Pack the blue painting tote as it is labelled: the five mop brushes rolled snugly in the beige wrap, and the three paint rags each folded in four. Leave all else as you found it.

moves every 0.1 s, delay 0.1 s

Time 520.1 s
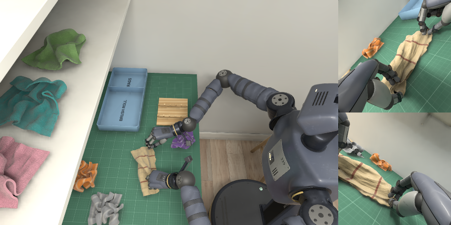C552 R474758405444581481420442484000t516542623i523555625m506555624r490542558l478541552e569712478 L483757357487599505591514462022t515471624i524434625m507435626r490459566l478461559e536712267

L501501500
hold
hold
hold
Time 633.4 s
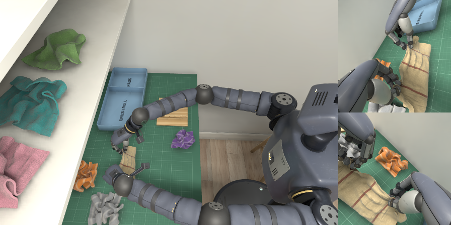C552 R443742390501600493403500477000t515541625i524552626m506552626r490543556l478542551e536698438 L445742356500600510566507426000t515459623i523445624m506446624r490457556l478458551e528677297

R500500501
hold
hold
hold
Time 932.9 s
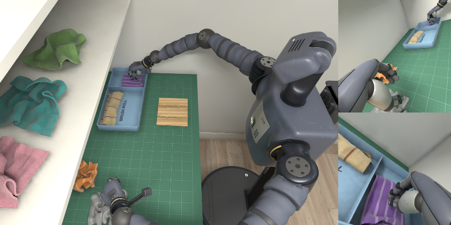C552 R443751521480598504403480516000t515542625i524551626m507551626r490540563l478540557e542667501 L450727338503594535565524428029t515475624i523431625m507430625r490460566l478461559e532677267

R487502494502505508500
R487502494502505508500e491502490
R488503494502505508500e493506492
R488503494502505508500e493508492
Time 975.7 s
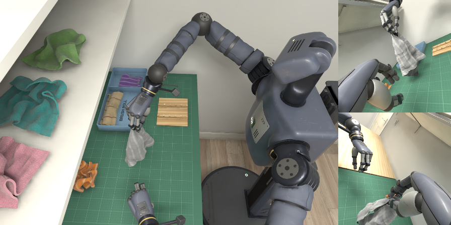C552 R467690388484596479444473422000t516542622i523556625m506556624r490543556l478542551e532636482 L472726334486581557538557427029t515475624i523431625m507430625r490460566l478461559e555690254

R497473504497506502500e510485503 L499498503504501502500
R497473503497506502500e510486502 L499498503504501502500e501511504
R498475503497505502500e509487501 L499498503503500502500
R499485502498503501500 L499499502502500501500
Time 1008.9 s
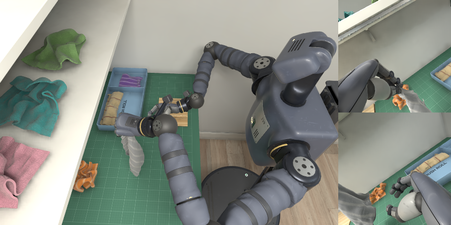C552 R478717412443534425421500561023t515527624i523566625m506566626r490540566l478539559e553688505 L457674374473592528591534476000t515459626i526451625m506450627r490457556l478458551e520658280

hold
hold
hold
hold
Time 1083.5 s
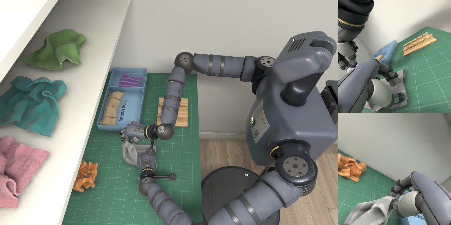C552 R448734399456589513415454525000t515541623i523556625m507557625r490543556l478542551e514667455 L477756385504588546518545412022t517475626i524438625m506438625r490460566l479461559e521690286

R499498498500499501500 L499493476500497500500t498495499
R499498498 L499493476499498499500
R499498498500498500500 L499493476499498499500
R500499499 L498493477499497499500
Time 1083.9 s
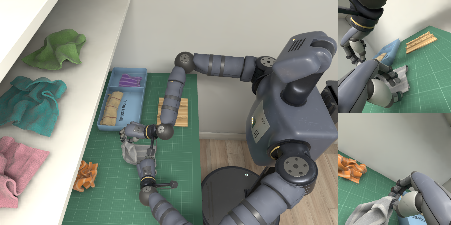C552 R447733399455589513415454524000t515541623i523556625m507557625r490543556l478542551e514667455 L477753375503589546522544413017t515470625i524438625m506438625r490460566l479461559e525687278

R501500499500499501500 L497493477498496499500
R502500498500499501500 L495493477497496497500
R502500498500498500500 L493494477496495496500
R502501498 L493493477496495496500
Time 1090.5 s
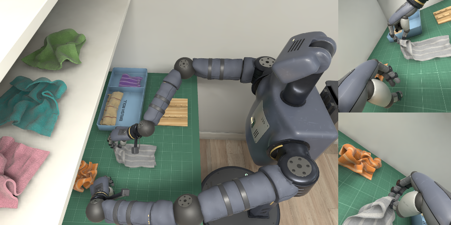C552 R435744397473596505405472516000t515541623i523556624m507557625r490543556l478542551e514672452 L436746347513597521542514410016t515469625i524438625m506438625r490460566l479461559e510679303

R511499498501506505500
R510498498501506504500
R511499499501506503500
R511499500501505503500
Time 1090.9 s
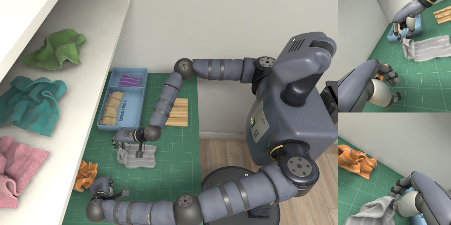C552 R439743396467594508409466524000t515541623i523556624m507557625r490543556l478542551e514672451 L436746347513597521542514410016t515469625i524438625m506438625r490460566l479461559e510679304

R511500499501504502500
R510500499501504502500
R510499499500505502500
R510499499501505502500
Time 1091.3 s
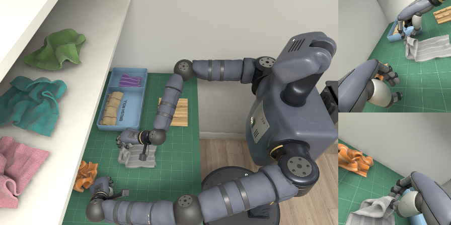C552 R444743396464593512412462529000t515541623i523556624m507557625r490543556l478542551e514673450 L436746347513597521542514410016t515469625i524438625m506438625r490460566l479461559e510679304

R511500499501504502500
R511500499501504502500e499498494
R510500500501505502500e499499493
R510500499501505502500
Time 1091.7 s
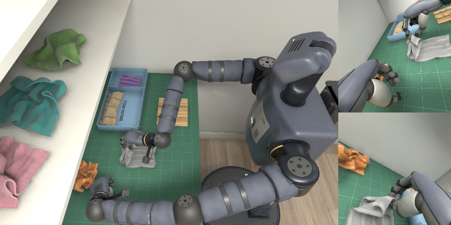C552 R448743396462591515416459535000t515541623i523556624m507557625r490543556l478542551e513673448 L436746347513597521542514410016t515469625i524438625m506438625r490460566l479461559e510679304

R511501499
R510502499501502502500
R510502500501503502500
R510503499501502502500
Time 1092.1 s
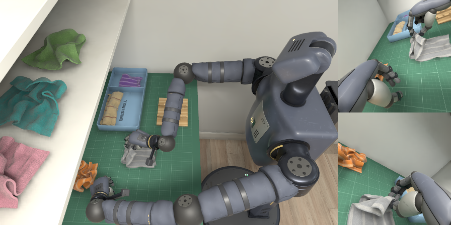C552 R452743396460590518419456538000t515541623i523556624m507557625r490543556l478542551e513674446 L436746347513597521542514410016t515469625i524438625m506438625r490460566l479461559e510679304

R510503499501501502500
R510503499501502502500
R510503500
R510504500501501501500
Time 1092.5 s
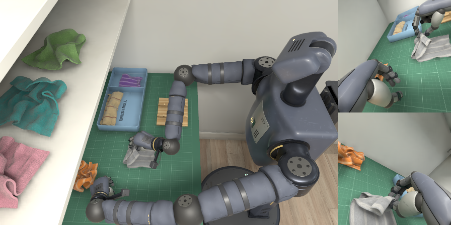C552 R457744395458589521421453540000t515541623i523556624m507557625r490543556l478542551e513676445 L436746347513597521542514410016t515469625i524438625m506438625r490460566l479461559e510679304

R510504500501501502500
R509504499501501502500
R508505499501500502500e500501496
R508505499
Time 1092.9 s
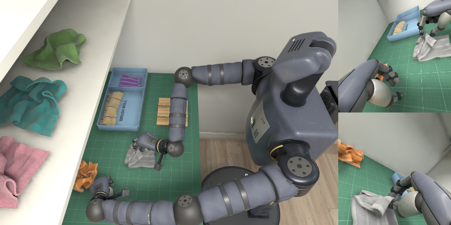C552 R461746395456587522423451540000t515541623i523556624m507557625r490543556l478542551e514678444 L436746347513597521542514410016t515469625i524438625m506438625r490460566l479461559e510679304

R508505500501499501500
R507506500501498501500
R507506500500498501500
R507506500500498501500
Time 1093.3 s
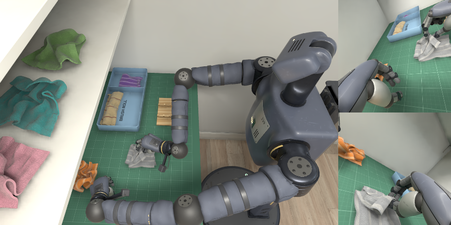C552 R464749395454586522423449538000t515541623i523556624m507557625r490543556l478542551e514679444 L436746347513597521542514410016t515469625i524438625m506438625r490460566l479461559e510679304

R507506500501498502500
R507506500e502509501
Re502508502
hold
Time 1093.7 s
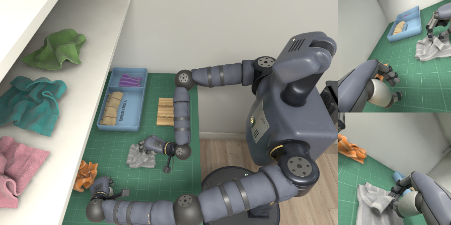C552 R467751395452585522423447536000t515541623i523556624m507557625r490543556l478542551e514682444 L436746346513597521542514410016t515469625i524438625m506438625r490460566l479461559e510679304

hold
R501500500
hold
R501500500500499501500
R503502500500497501500
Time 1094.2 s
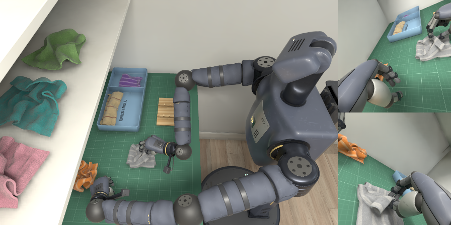C552 R467751395452585522423447536000t515541623i523556624m507557625r490543556l478542551e515683444 L436746347513597521542514410016t515469625i524438625m506438625r490460566l479461559e510679304

R504503500499496501500e502507508
R505503500499496502500e503509510
R506504500499496502500e503508508
R506504500499496502500e504509510
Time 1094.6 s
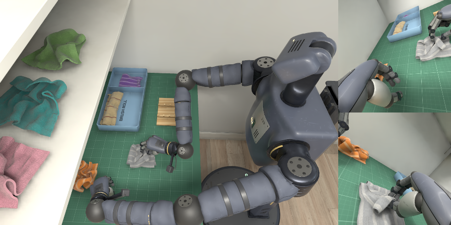C552 R468752395449584519422446532000t515541623i523556624m507557625r490543556l478542551e515685447 L436746347513597521542514410016t515469625i524438625m506438625r490460566l479461559e510679303

R505504500499495502500e504509510
R505504500499495501500e504508510
R504503500499496501500e503506508
R503501500
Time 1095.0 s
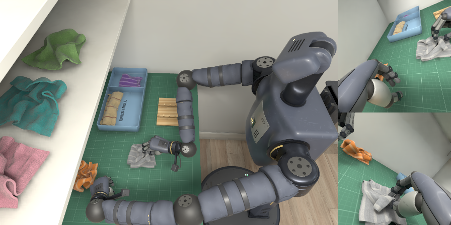C552 R470754395446583514421445528000t515541623i523556624m507557625r490543556l478542551e517689451 L436746347513597521542514410016t515469625i524438625m506438625r490460566l479461559e510679304

hold
hold
R499500501
R498500501e503506504
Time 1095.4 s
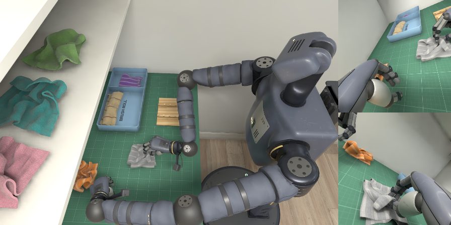C552 R471754395446583513421444527000t515541623i523556624m507557625r490543556l478542551e517689452 L436746347513597521542514410016t515469625i524438625m506438625r490460566l479461559e510679303

R498499501t501504498i500498499m499497498r500499502l500499501e504508505
R499499501t501496501i500503501m500502500r500497506l501498506e503506504
R498499501t500491502i501506501m500505500r500497509l501498505e502504503
Rt500490502i500507501m500506501
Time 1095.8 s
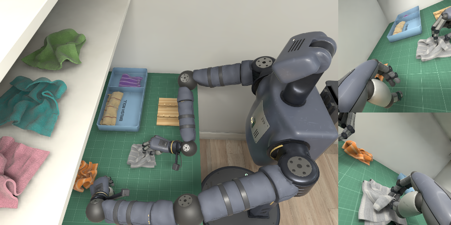C552 R470754395446583513421444527002t515540623i523557625m506557625r490541559l478540554e519692454 L436746347513597521542514410016t515469625i524438625m506438625r490460566l479461559e510679304

R498499501t500491501i500507500m500506500l500500502
Ri500503500m500503500r500500502l500500502
R502500500i500502500m500502500
R505501500r500500501l500500502
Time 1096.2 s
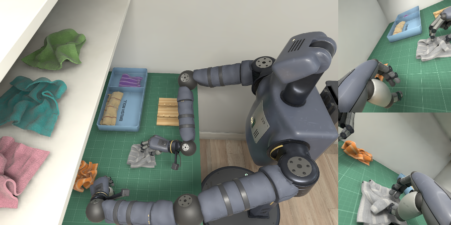C552 R469754395446583513421444527019t515530624i523564625m506564625r490540565l478539557e519692454 L436746347513597521542514410016t515469625i524438625m506438625r490460566l479461559e510679304

R506502500m500501500
R506502500
R506502500l501500501
R506502500t500499500i500501500m500501500
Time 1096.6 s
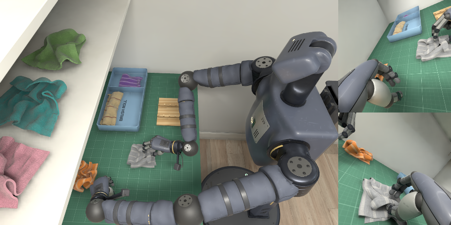C552 R472755395446583513421444527020t515529624i523564625m506565625r490540566l478539559e519693454 L436746347513597521542514410016t515469625i524438625m506438625r490460566l479461559e510679304

R507502499
R507501499e503507501
R508500499e504509503
R508500500e504508503
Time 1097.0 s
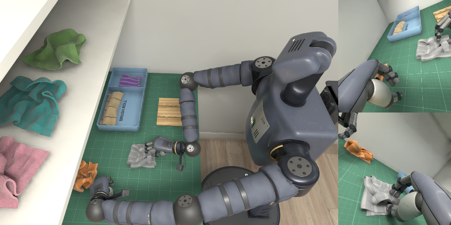C552 R475755395446583513421444527022t515528624i523565625m506565625r490540566l479539559e520695455 L436746347513597521542514410016t515469625i524438625m506438625r490460566l479461559e510679304

R508500499e503506501
R508500499
R508499499
R508498500
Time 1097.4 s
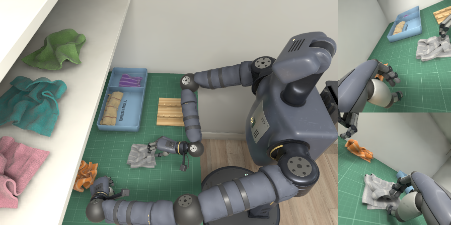C552 R478755395446583513421444527022t515528624i523565625m506565625r490540566l479539559e521697455 L436746347513597521542514410016t515469625i524438625m506438625r490460566l479461559e510679304

R508494502500497498500
R507489503499495496500t500499500
R505485504498494494500
R504485504498494494500i500501500m500501500
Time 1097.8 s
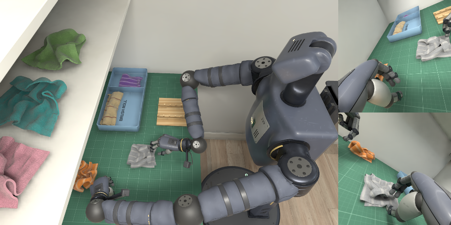C552 R482752395448585509418448523022t515528624i523565625m506565625r490540566l479539559e521696459 L436746347513597521542514410016t515469625i524438625m506438625r490460566l479461559e510679304

R504484505498494494500e499481518
R504485504499494494500
R502490503499496496500
R501497501
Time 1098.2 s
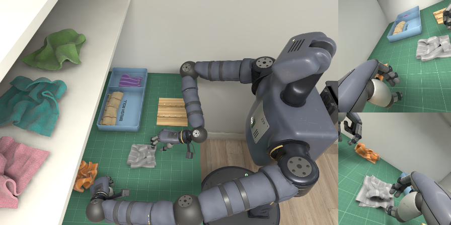C552 R483746397455589503412456517024t515527624i523566625m506566625r490540566l479539559e521688466 L436746347513597521542514410016t515469625i524438625m506438625r490460566l479461559e510679303

hold
hold
R502503505499494502500 L510501501502497501500
R504506510497489503500i500499500m500499500 L520501502505495502500i500499500m500499500
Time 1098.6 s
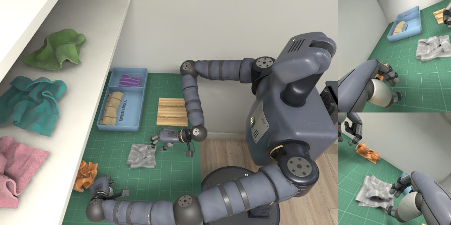C552 R484746397456590502412456516024t515527624i523566625m506566625r490540566l479539559e521688468 L436746347512597522542515411016t515469625i524438625m506438625r490460566l479461559e510679303

R506507512496486504500 L527500502507494503500
R507507512496484504500t500501500e514491529 L528499504508494504500
R506508513496484504500 L529500504508493504500
R505508513496484504500 L529502505508493503500t500501500
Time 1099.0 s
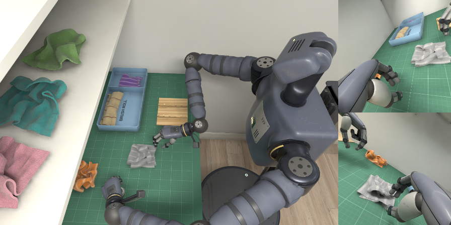C552 R486749401452587487413451499023t515528624i523565625m506566625r490540566l479539559e527685479 L447746348505595532549525417017t515469625i524437625m506437625r490460566l479461559e518675284

R504508511496486504500e521501528 L528502507507494503500
R502507508496488503500e521505524 L527502510506495503500i500499500m500499500
R500506506497491502500e516504517 L525503512505495503500
R499505504498493501500 L525505513505495503500t500501500
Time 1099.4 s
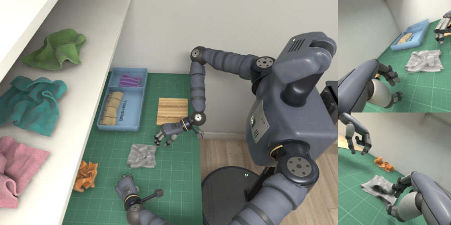C552 R487752405452583473417447485022t515528624i523565625m506565625r490540566l479539559e535685491 L458747352497591541555536425018t515470625i524437625m506436625r490460566l479461559e527677272

R498505502498494501500 L524505514505495503500
R498504502498494501500 L523505515504496503500i500499500
R497504503498495501500 L523504516504496503500
R497504503498495501500 L523504516504495503500m500499500
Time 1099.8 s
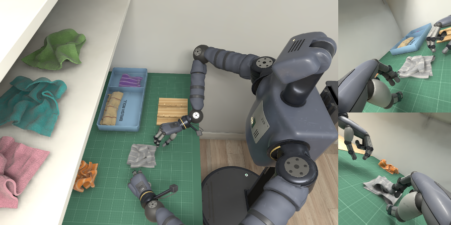C552 R487754406453581466419445479022t515528624i523565625m506565625r490540566l479539559e539685494 L468749358490588546558543431020t515471625i524436625m506436625r490460566l479461559e533682267

R497505502498494502500 L523505515504495503500
R498505501498494502500 L523505515504496503500t500501500i500499500
R498504501498494501500e507504505 L524505515504496503500
R497504502498494501500 L523504515504495503500
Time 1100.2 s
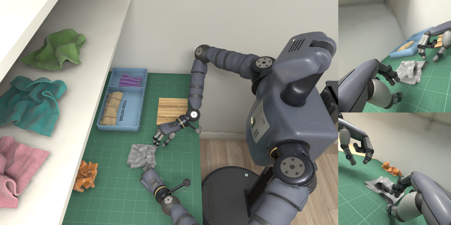C552 R486756406454579460423442474022t515528624i523565625m506565625r490540566l479539559e541686496 L478751365483585550561549438021t515471625i524435625m506435625r490460566l479461559e540690264

R498503502499496501500 L516503511503496502500
L507501505
R500500500
hold
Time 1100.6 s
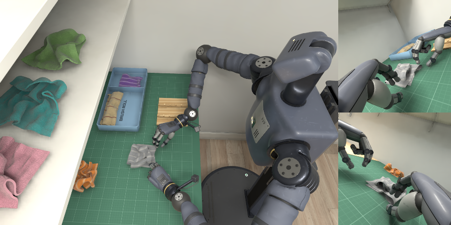C552 R485757407456578457425441471022t515528624i523565625m506565625r490540566l479539559e543687497 L484751369478582552563553443022t515472625i524434625m506435625r490460566l479461559e545698264

R500500500i500499500m500499500
R498500498500503500500t500503500i500498500 L500500500
R496500496500506501500t500501500i500499500
R495501495501508502500t500504499i500498499m500498499
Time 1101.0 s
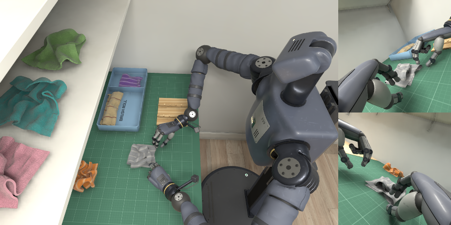C552 R484757406454578458424441473020t515530624i523564625m506565625r490540566l479539559e542688497 L484752369479582552563553442022t515472625i524434625m506435625r490460566l479461559e545698264

R494501495501509502500t499500500i500499500m500499500
R494501495501509502500t500503500i500498500
R494501495501508502500t500499501i500501501m500501501
R494501496501506501500i501500500m500499500
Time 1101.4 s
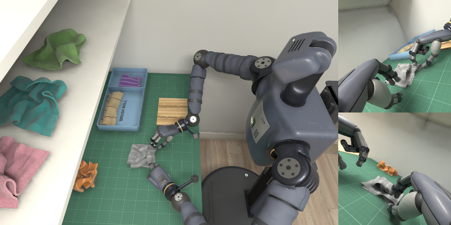C552 R481757405447577465423439482016t515532624i523563625m506564625r490540566l479539559e540691493 L484752369479582552563553442022t515472625i524434625m506435625r490460566l479461559e545698264

R495501498t500499500m500499500
R495500499
R495500499
R494500499i499500500e496498497
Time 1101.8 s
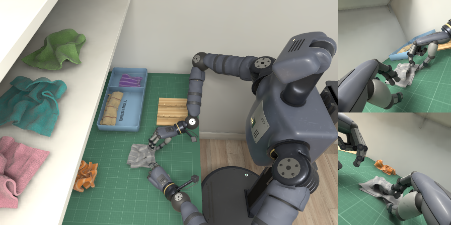C552 R479758404446577468422439484017t515531624i524563625m506563625r490540566l479539559e538693490 L484752369479582552563553442022t515472625i524434625m506435625r490460566l479461559e545698264

R494500500e496497497
R495500500
R495500500
R496500500
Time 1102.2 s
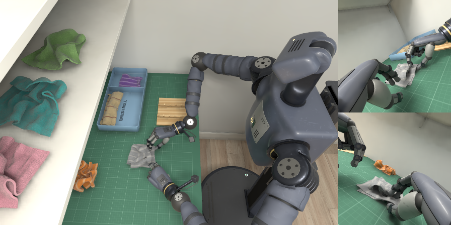C552 R477758404446577468422439484017t515531624i523563625m506563625r490540566l479539559e537692489 L483752369479582552563553442022t515472625i524434625m506435625r490460566l479461559e545698264

hold
hold
R501499500t500501500i500499500m500499500
R501498500t501507498i500497499m500497499r500500499
R500498500500501501500t501517495i499492498m500493497r500500497l500500498
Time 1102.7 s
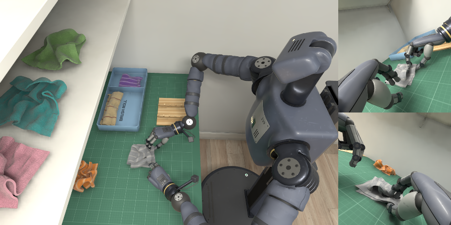C552 R476758403446577468422439484017t515531624i523563625m506563625r490540566l479539559e536692489 L484752369479582552563553442022t515472625i524434625m506435625r490460566l479461559e545698264

R498498500t502525490i498488496m499489495
R498499500500501500500t502521491m499490495r500500497l501500497
R497500501t502512495m500494498r500500497
R497500501500501500500t501509497r500500497l501501498
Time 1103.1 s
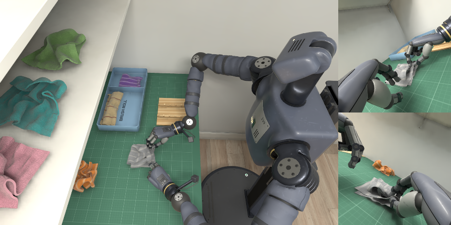C552 R475757404445577469423438485000t516546620i522556624m505556622r490540563l479539557e536692489 L484752369479582552563553442022t515472625i524434625m506435625r490460566l479461559e545698264

R497500500499502500500t501507497i500495498m500496499r500500497l500500498
R497500500t501505499i500495499m500497500r500500497l500500498
R497500500500501500500t500501500i500497499m500498500l500500498
Rt500498501i500498500m500500501r500501497l500501498
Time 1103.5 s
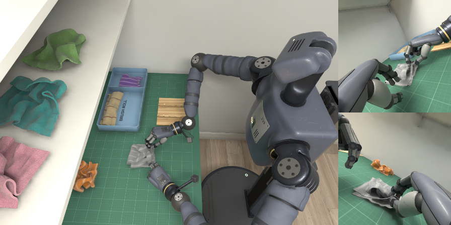C552 R474757404444577469422438487000t516546620i523557624m506556623r490540560l479540555e536693488 L484752369479582552563553442022t515472625i524434625m506435625r490460566l479461559e545698264

Rt499497501i500499500l500501498
Rt499495502m500501501r500501499
R500500500t499495502i500500501r499502501l500500501
Rm500501501r499501502l500500502
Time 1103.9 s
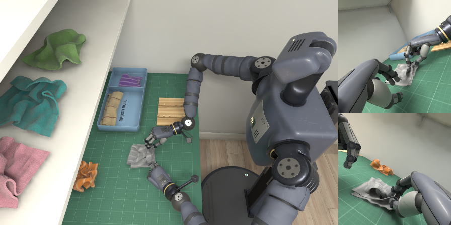C552 R473757404444577469422438487000t516542622i523556624m506556624r490541557l479541552e536693488 L484752369479582552563553442022t515472625i524434625m506435625r490460566l479461559e545698264

Rt500497501r500500503l500499503
Rt500499501r500499503
Rt500502500i500499500m500499500l501499502
Rt500504499i500498499m500498499l501500500
Rt500507498i499497499m500496499r500501499
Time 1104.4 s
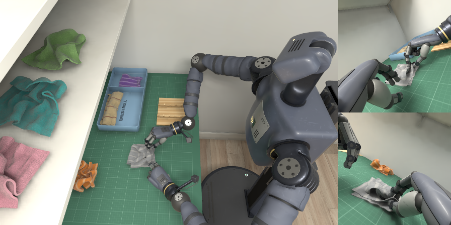C552 R473757404444577469422438487001t515540623i523556625m506556625r490541561l479540556e536693488 L484752369479582552563553442022t515472625i524434625m506435625r490460566l479461559e545698264

R500501500t501510497i499495498m500495498r500501498l500501498
Rr500501497l500501498
Ri499495498m500496498l500501498
Rt501508497r500501497l500501498
Rl500501498
hold
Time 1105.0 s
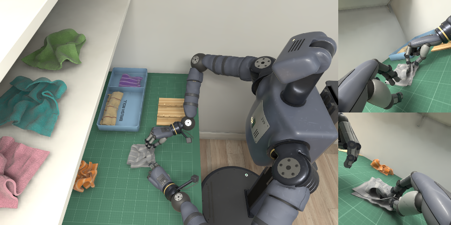C552 R473757404444577469422438487000t515543623i523555625m506554624r490542558l478541552e536693488 L484752369479582552563553442022t515472625i524434625m506435625r490460566l479461559e545698264

Rr500501499
Rl500500499
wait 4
R501497501500499500500 L500501503501499501500i500501500
R502495501499498500500 L501502505502498501500t500499500
R502494501498497500500 L502503506502497501500
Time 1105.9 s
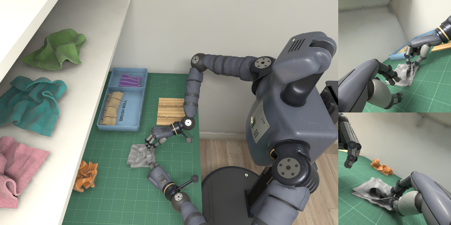C552 R474757404444577469422438487000t515543623i523555625m506554624r490543556l478542551e536693488 L483752369478582553563553443022t515472625i524435625m506435625r490460566l479461559e545699264

R502493501498497500500 L501503506501497501500m500501500
R502493500499497499500e500492504 L501504508501497501500
R502493500499497499500e499490504 L500504509502497501500i500501500
R502493500499496499500e501492505 L501505511502496501500
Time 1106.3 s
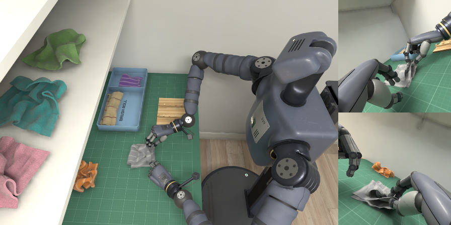C552 R475754404446577465423439485000t515543623i523555625m506554624r490543556l478542551e537690490 L484753372475581554564555447020t515471625i524435625m506436625r490460566l479461559e547704266

R502492500499495499500 L501505513502496502500t500499500
R502491499499495498500 L501504514502496502500
R501491499499495498500 L501505514502496502500t500498500m500501500
R500491500500495498500 L501506515502496502500t500499500
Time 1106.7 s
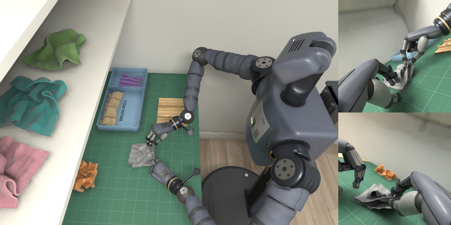C552 R475751404450577460422440481000t515543623i523555625m506554624r490543556l478542551e538687493 L484755378470578555566558452019t515470625i524436625m506436625r490460566l479461559e549712270

R501492500500495498500 L501506514502497502500
L501503508501498502500
R501498500499499500500 L500500502501499501500
L500499500
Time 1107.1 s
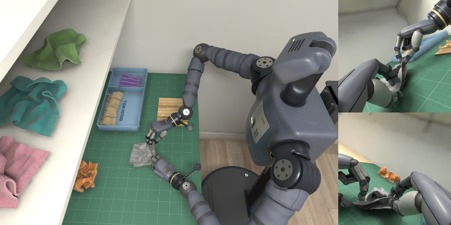C552 R476748403454578457422442476000t515543623i523555625m506554624r490543556l478542551e539684495 L484757383465576555566561457018t515469625i524436625m506437625r490460566l479461559e551719275

hold
L500500501500499500500t500501500m500499500
L501499504501494501500
L501498508502489502500t500502500i500499500
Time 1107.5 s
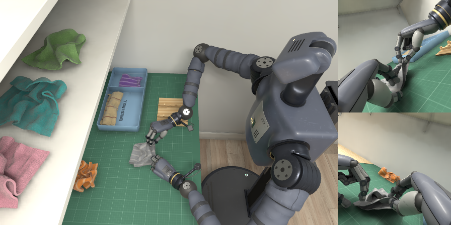C552 R476748403454578457423441476000t515543623i523555625m506554624r490543556l478542551e539684495 L484757383465576555566562458018t515469625i524436625m506437625r490460566l479461559e552719276

R500500500 L502497510502487503500m500499500e509517516
L501496509502486503500
L500498508502487502500
L500500508502489502500
